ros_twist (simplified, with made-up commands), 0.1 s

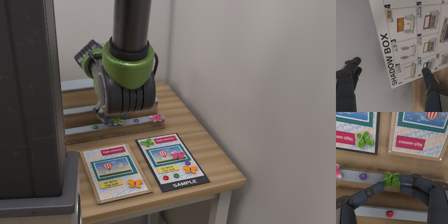R 509 -193 50, 0 0 -100, -46 89 0, 28, tips 0 -23 129, 12 22 131, -12 22 131. L 553 395 286, 67 23 -71, -74 9 -66, 126, tips 0 75 145, 12 -74 147, -12 -74 147. Camera -584 -170 740, 85 -14 -51, -13 -99 5

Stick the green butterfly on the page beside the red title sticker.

right_twist: {linear: {x: 0.000, y: 0.000, z: 0.000}, angular: {x: 0.00, y: 0.00, z: 0.00}}
right_gripper: {position: 0.013}
right_thumb: {thumb_x: 0.000, thumb_y: 0.000, thumb_z: 0.000}
right_index: {index_x: 0.000, index_y: 0.000, index_z: 0.000}
right_middle: {middle_x: 0.000, middle_y: 0.000, middle_z: 0.000}
left_twist: {linear: {x: 0.000, y: 0.000, z: 0.000}, angular: {x: 0.00, y: 0.00, z: 0.00}}
left_gripper: {position: 0.126}
left_thumb: {thumb_x: 0.000, thumb_y: 0.000, thumb_z: 0.000}
left_index: {index_x: 0.000, index_y: 0.000, index_z: 0.000}
left_middle: {middle_x: 0.000, middle_y: 0.000, middle_z: 0.000}
